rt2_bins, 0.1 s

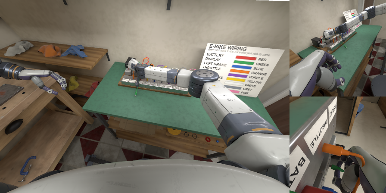R 790 29 78, 82 -29 -50, 39 92 10, 1, tips 17 35 106, 19 56 108, 6 45 62, -10 44 55, -22 42 50. L 465 406 180, -33 -44 -83, -63 76 -15, 24, tips 15 -28 124, 21 -66 125, 4 -66 125, -12 -67 122, -27 -69 109. Base. Camera 124 -4 539, 61 -3 -79, -5 -100 0

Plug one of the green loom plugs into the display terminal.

0 128 128 126 128 128 128 255 128 129 127 128 127 127 128 128 128 128 128 128 128 128 128 128 128 128 128 128 128 193 128 128 128 128 128 128 128 128 128 128 128 128 128 128 128 128 128 128
